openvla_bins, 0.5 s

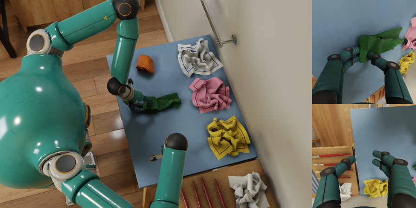R 52 222 1328, -6 41 91, -27 -89 38, 40, tips 0 -29 145, 12 28 147, -12 28 147. L -46 9 1521, 44 33 83, 89 -26 -37, 13, tips 0 15 146, 12 -15 147, -12 -15 147. Base. Camera 2180, 5 -41 -91

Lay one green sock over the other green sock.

128 128 128 128 128 128 81 128 128 128 128 128 128 128 128 128 131 127 127 127 120 132 0 128 121 128 128 134 128 128 134 128 128 128 128
